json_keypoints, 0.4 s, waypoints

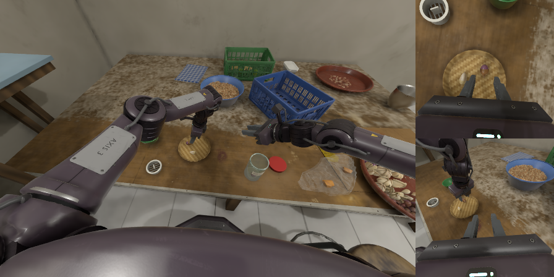R 533 -129 225, 53 62 -58, 76 -65 0, 28. L 592 132 67, -2 33 -94, 100 6 0, 41. Base. Head 5 52. Camera 130 5 669, 61 6 -79, 9 -100 0
{"right": {"points": [469.1, -203.5, 294.6, 514.3, -113.3, 225.4, 551.2, -144.6, 225.5]}, "left": {"points": [594.3, 91.9, 180.3, 622.9, 133.8, 67.3, 561.6, 130.3, 67.1]}, "base": [0.0, 0.0, 0.000], "head": [0.088, 0.906]}

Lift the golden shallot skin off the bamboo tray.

{"right": {"points": [469.3, -202.2, 294.6, 514.4, -111.9, 225.4, 551.2, -143.2, 225.4]}, "left": {"points": [594.2, 106.4, 132.9, 620.8, 150.0, 20.1, 559.6, 144.6, 20.3]}, "base": [-0.1, 0.0, 0.000]}
